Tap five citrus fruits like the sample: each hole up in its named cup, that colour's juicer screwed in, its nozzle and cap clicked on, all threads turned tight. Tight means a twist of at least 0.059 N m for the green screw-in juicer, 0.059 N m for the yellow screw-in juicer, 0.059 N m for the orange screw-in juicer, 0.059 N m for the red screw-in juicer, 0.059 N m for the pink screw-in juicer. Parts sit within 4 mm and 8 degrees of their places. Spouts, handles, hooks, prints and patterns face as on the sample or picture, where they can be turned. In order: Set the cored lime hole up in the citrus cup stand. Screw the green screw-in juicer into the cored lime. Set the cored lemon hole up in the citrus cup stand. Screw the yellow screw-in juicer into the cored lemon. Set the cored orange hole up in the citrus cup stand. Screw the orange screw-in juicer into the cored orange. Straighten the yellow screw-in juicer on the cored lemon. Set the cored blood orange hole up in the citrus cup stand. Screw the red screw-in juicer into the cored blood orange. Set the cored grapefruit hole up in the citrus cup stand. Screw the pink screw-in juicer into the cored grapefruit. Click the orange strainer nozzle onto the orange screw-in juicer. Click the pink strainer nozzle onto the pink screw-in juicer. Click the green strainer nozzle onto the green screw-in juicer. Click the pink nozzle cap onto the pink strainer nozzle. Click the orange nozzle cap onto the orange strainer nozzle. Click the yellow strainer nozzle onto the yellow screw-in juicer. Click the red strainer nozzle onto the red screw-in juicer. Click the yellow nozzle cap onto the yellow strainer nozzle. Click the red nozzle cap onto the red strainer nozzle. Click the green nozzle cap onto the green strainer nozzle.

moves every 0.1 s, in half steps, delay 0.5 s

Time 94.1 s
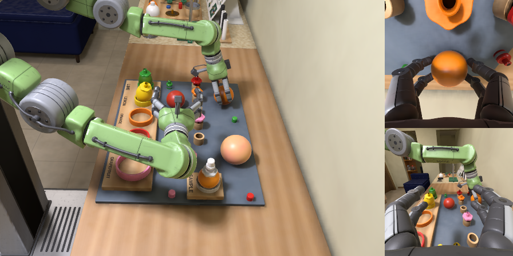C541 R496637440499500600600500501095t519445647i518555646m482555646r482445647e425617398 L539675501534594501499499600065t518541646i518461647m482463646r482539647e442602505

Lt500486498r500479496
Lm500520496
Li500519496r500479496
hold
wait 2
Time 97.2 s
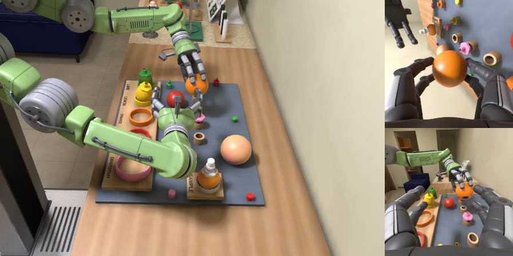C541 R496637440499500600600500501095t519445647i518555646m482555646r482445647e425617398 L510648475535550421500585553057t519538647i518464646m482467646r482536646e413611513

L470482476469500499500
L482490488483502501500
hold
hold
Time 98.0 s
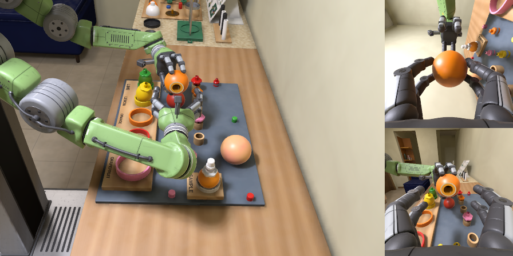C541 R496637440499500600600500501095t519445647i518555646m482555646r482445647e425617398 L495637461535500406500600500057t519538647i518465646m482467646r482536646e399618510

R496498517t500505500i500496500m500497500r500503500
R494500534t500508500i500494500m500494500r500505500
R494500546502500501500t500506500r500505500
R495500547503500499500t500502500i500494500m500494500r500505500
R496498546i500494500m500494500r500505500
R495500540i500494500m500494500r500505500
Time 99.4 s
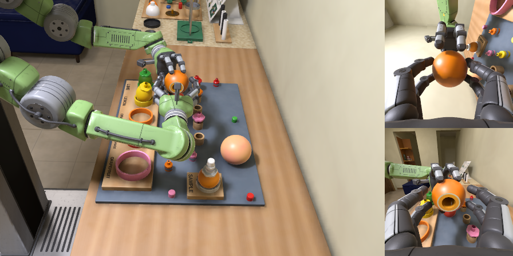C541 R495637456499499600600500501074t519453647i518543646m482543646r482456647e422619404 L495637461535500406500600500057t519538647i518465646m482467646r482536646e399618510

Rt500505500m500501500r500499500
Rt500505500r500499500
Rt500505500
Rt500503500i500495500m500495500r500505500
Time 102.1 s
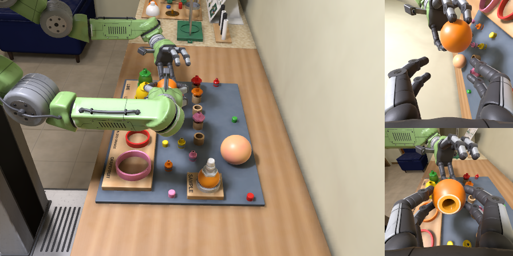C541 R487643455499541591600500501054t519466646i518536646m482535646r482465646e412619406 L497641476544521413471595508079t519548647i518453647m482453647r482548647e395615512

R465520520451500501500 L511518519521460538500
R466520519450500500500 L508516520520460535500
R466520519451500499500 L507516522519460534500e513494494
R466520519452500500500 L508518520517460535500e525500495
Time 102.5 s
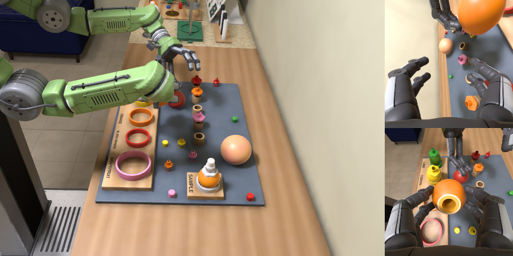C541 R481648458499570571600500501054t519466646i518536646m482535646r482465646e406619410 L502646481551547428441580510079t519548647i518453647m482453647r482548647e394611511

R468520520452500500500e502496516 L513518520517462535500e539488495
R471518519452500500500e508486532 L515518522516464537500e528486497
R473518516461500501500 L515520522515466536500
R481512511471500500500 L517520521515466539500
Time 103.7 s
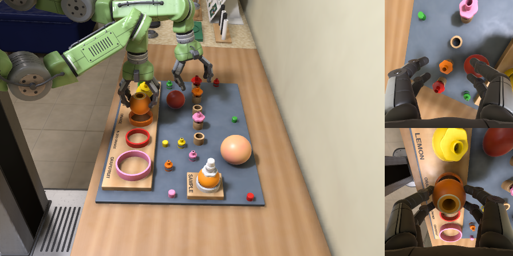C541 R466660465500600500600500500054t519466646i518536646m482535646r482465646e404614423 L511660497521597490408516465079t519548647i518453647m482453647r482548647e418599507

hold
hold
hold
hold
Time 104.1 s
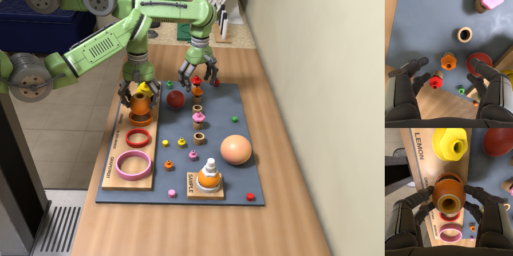C541 R467660465500600500600500501054t519466646i518536646m482535646r482465646e404615423 L514663501501600500414501449079t519548647i518453647m482453647r482548647e435593505

hold
L498498499
hold
L497496498
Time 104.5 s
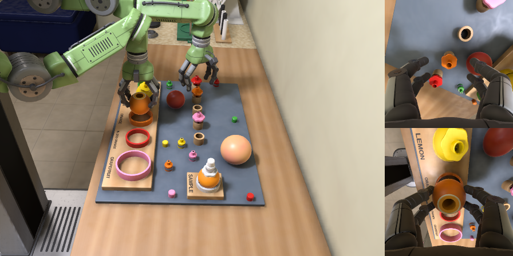C541 R466660465500600500600500501054t519466646i518536646m482535646r482465646e404615423 L514663501500600500414500449079t519548647i518453647m482453647r482548647e437592505

hold
L497498498
hold
hold
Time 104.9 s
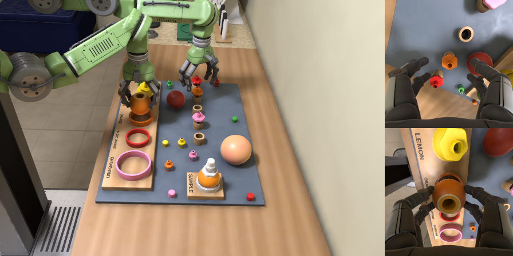C541 R466660465500600500600500500054t519466646i518536646m482535646r482465646e404615423 L514663501500600500414500449079t519548647i518453647m482453647r482548647e437592505

R498512499 Lt500497500i500503500m500503500r500498500
R498524499e500504500 L498496499t500491500i500508500m500508500r500492500e503508499
R497532498e500500500 Lt500488500i500512500m500512500r500488500e503512499
R497530498501500498500 L498500499t500490500i500510500m500510500r500489500
R496524499 Lt500497499r500494499
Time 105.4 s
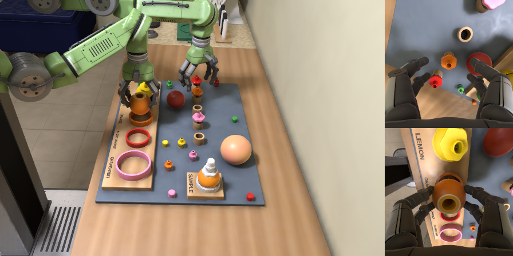C541 R466660465500600500600500501054t519466646i518536646m482535646r482465646e404615423 L514663500500600500414500449079t519548647i518453647m482453647r482548647e437592505

R497516501 Lt500499500i500501500m500501500r500499500
R500508500 Lt500497500i500504500m500504500r500496500
R498502499 Lt500491499i500512498m500512498r500489498
L497498501t500498500i500504500m500504500r500497500
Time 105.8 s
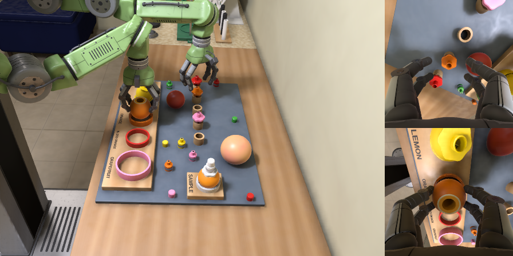C541 R466665465499600500600501500054t519466646i518536646m482535646r482465646e403615422 L514663500500600500414500449065t519540647i518459647m482459647r482542647e437594505

Lt500502500i500497500m500497500r500502500
Li500494501
hold
Rt500508499i500489499m500488498r500511498 L498492499
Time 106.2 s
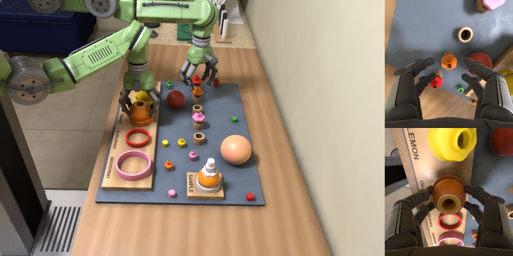C541 R466668465500600500600500501054t519466646i518535646m482535646r482465646e403617422 L514663500500600500414500449052t519534646i518466647m482466647r482535647e437594505

Rt500501500i500498500m500498500r500502500 L498476499
R497500498t500499500i500501500m500501500r500499500 L498476499
Rt500499500i500501500m500501500r500499500 L500502500
Rt500498500i500501500m500502500r500498500 L497524501502500501500
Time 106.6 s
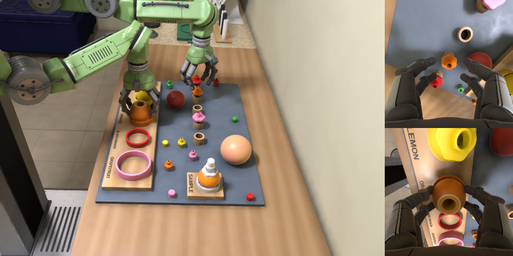C541 R466668465500600501600500501054t519466646i518535646m482535646r482465646e403617422 L514663501500600500414500449051t519534646i518467647m482467646r482533646e437594505

Rt500498500i500502500m500502500r500498500 L497518501
R498492499t500492500i500507500m500507500r500493500
R498470496503500499500t499486500i500514500m500513500r500486500
R497454491510500499500t499483500i500518500m500516500r500483500
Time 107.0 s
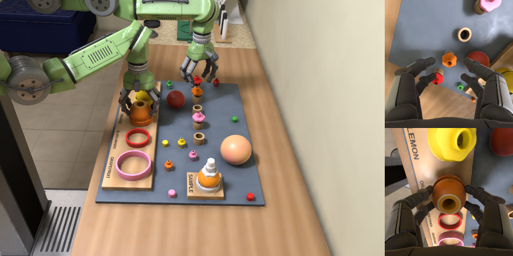C541 R466668465500600501600500501057t519464647i518537646m482537647r482463646e403617422 L514660501501600500414500449052t519535646i518466647m482466646r482534646e437593505

R496454476526500500500t500487500i500513500m500513500r500487500
R495468463538500501500t500493500
R496484459544502502500
R499498458546500504500
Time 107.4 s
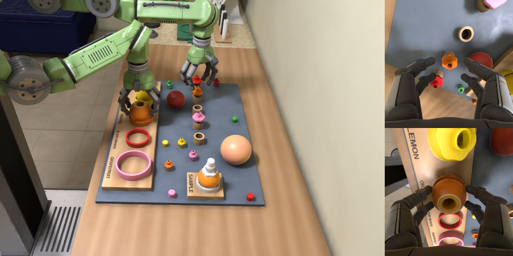C541 R466667465500600500600500501067t519459647i518542646m482542647r482459646e403617422 L514663501500600500414500449052t519535646i518466647m482466646r482534646e437594505

R500502460546500506500
R500502460545498508500
R500502460547496509500
R500502460548494507500
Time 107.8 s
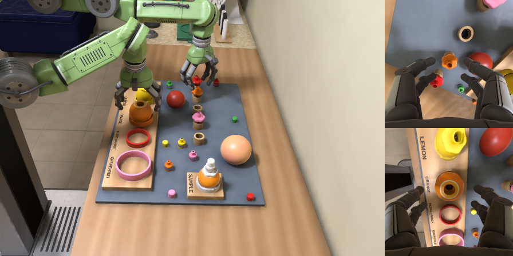C541 R466660461500599517600500500097t519444647i518557647m482556647r482444647e399615417 L514663501500600500414500449052t519535646i518466647m482466646r482534646e437594505

R499502458549496506500
R499502458549500501500
R496502459549504499500
R494502458548506496500
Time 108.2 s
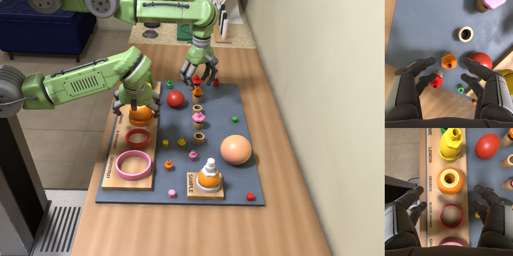C541 R466659453495586551600505502098t518443647i518557646m482557647r482443647e393618411 L514663501500600500414500449052t519535646i518466647m482466646r482534646e437594505

R493502460547506495500
R491504463545508494500
R490504465545512494500
R486504470541516496500
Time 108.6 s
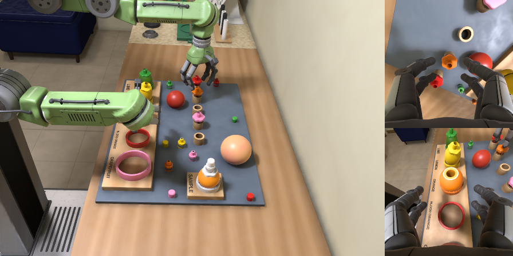C541 R466659445492562578600506505098t518443647i518557646m482557647r482443647e395618408 L514663501500600500414500449052t519535646i518466647m482466646r482534646e437594505

R488502475534514496500
R489500483525508498500
hold
R497500498
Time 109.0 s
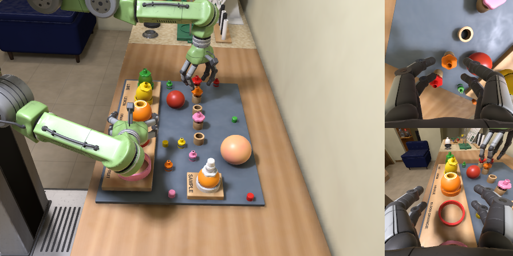C541 R465659437498533594600501501098t518443647i518557646m482557647r482443647e396620405 L514663501500600500414500449052t519535646i518466647m482466646r482534646e437594505

hold
hold
hold
hold
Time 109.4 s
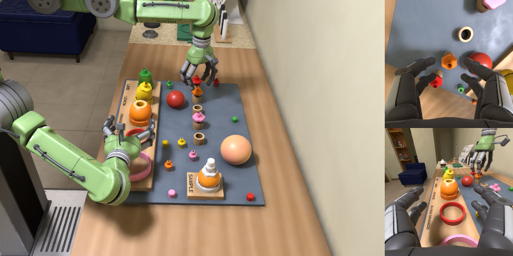C541 R464659432507511599600500493098t518443647i518557646m482557647r482443647e396622403 L514663500500600500414500449052t519535646i518466647m482466646r482534646e437594505

hold
R498498503
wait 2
R497500501
hold
L497506501t500496500i500505500m500504500r500496500
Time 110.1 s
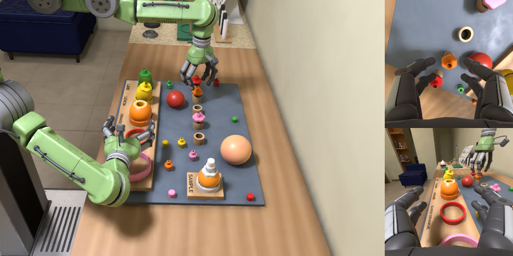C541 R464659432507511599600500493098t518443647i518557646m482557647r482443647e397622403 L514663501500600501414500449052t519535646i518466647m482466646r482534646e437594505

L497520501497500501500m500505500
L498532499t500495500i500505500r500495500
L500536500t500496500i500505500m500505500r500496500
L499528502t500496500i500505500m500505500r500496500
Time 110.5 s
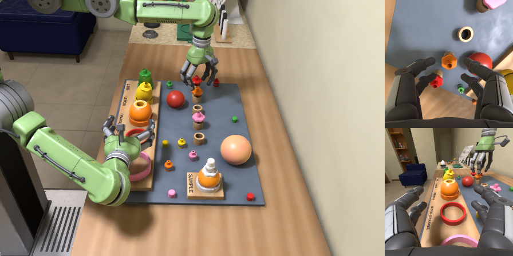C541 R464659432507511599600500493098t518443647i518557646m482557647r482443647e396622403 L514663501500600500414500449052t519535646i518466647m482466646r482534646e437594505

L497514501t500496500i500505500m500505500r500496500
Lt500496500i500505500m500505500r500496500
L497498501t500496500i500505500m500505500r500496500
Lt500496500i500505500m500505500r500496500
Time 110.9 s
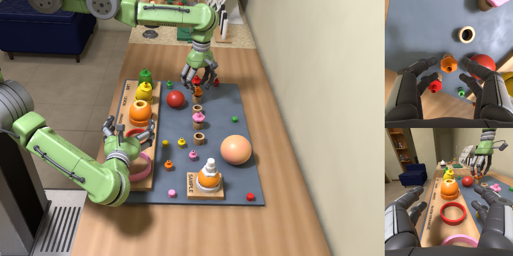C541 R464659432507511599600500493098t518443647i518557646m482557647r482443647e396622403 L514668500499600499414499449043t519530646i518471647m482470646r482530646e438595505

Lt500496500i500505500m500505500r500496500
Lt500496500i500505500m500505500r500496500
Lt500496500i500505500m500505500r500496500
Lt500496500i500506500m500505500r500496500
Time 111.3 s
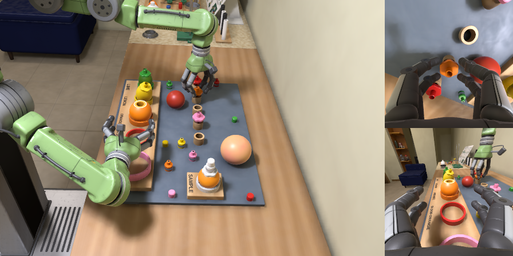C541 R464659432507511599600500493098t518443647i518557646m482557647r482443647e396622403 L514671500500600499414499449032t519525646i518477647m482476646r482525646e438597505

Lt500499500i500503499m500502500r500498500
Lt500495498i500508496m500507497r500493497
Lt500491497i500514494m500513495r500487495
Lt500490496i500515494m500514494r500485495
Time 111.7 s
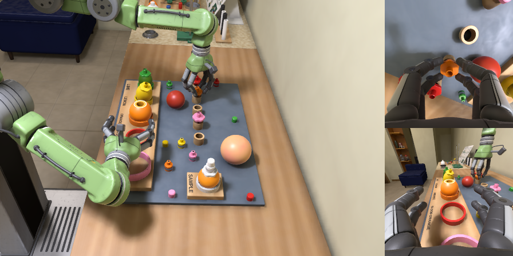C541 R464659432507511599600500493098t518443647i518557646m482557647r482443647e396622403 L514671500500600499414499449022t519520646i518482647m482481647r482521646e438597505

hold
hold
hold
hold
hold
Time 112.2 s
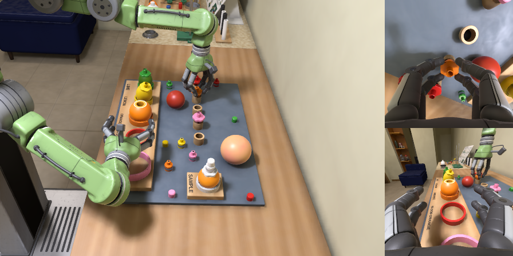C541 R464659432507511599600500493098t518443647i518557646m482557647r482443647e396622403 L514671500500600499414499449019t519519646i518484646m482483646r482520646e438597505

hold
R498498499 L496478502t499490496i500515494m500513495r500485494
L496452502t499489496i500516494m500515495r500484494
R497498498 L497424501m500515494r500483494
L488414492500496500500i500517493e492478497
L461430472500484500500e466498490
R498500506 L428460450502470501500i500516494r500484494
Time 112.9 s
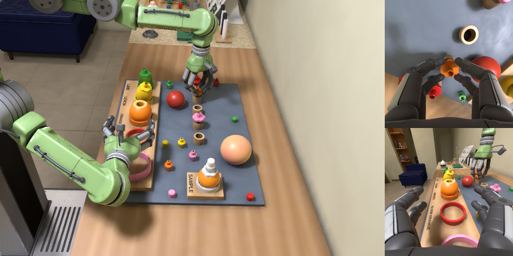C541 R464659432507511599600500493098t518443647i518557646m482557647r482443647e396622403 L514671500500600499414499449018t519518646i518484646m482484646r482519646e438597505

R500504526 L407480437501462503500i500515494
R500508550 L404486435499458502500e424506484
R503514579500502500500e490510512 L404486435499458502500e428518486
R507518598e480516520 L407488434501458503500t500490496m500514494r500485494
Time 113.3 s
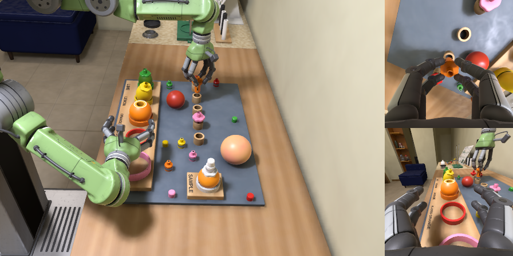C541 R464659432507511599600500493098t518443647i518557646m482557647r482443647e396622403 L514658500500600499415500448017t519518646i518485646m482484646r482519646e436592505

R509520604e481516518 L407488434501458503500
R507520598 L407488437499458502500
R504516577501502498500 L415486440499462502500
R502510552 L424490448499466502500
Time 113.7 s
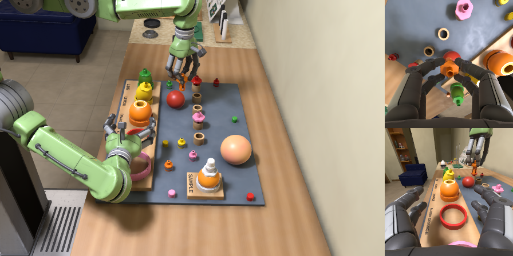C541 R464660435507511599600500493098t518443647i518557646m482557647r482443647e395623404 L500652490501600500427500432017t519518646i518485646m482484646r482519646e421594502

R500504526 L441494459501474503500
R501500510 L458496473501482503500
R499500502 L478498486
hold
